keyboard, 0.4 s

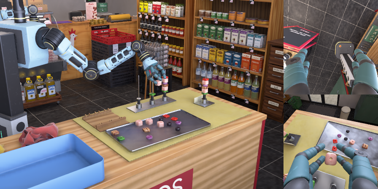R 98 540 1725, 54 74 -40, -59 0 -81, 26, tips 19 -21 131, 19 21 131, -19 22 131, -19 -22 131. L -755 448 2341, 0 100 0, 84 0 -55, 112, tips 19 66 131, 19 -66 131, -19 -66 131, -19 66 131. Base. Camera 751, 0 34 94, 100 0 0

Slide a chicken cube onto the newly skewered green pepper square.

R> a18 r34 w78 e6 x1 middle 0 -1 0 ring 0 1 -1
